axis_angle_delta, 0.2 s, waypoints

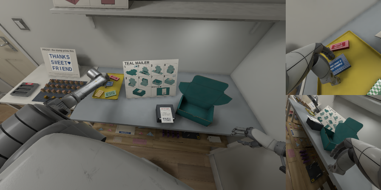R 536 -362 86, 15 24 -96, 50 82 28, 28, tips 15 28 134, 26 72 135, 7 72 135, -11 43 71. L 570 657 20, 2 1 -100, -88 -48 -2, 74, tips 11 -5 134, 26 -96 136, 7 -96 135, -11 -44 71. Base. Head 28 52. Camera 120 36 717, 54 29 -79, 47 -88 0

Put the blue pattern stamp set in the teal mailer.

right position: 0.0 0.1 0.0; rotation: 0.02 0.09 1.00 0.8; thumb: 0.0 0.0 0.0; index: 0.0 -0.1 -0.1; middle: 0.0 0.0 0.0; ring: 0.0 0.1 0.0
left position: 0.0 0.0 -0.1; rotation: 0.63 -0.68 0.38 0.1; gripper: 6.6; thumb: 0.1 -0.6 0.0; index: 0.0 0.4 0.0; middle: 0.0 0.5 0.0; ring: 0.0 0.0 0.0
base: 0.0 0.0 0.0
head: -0.1 0.0
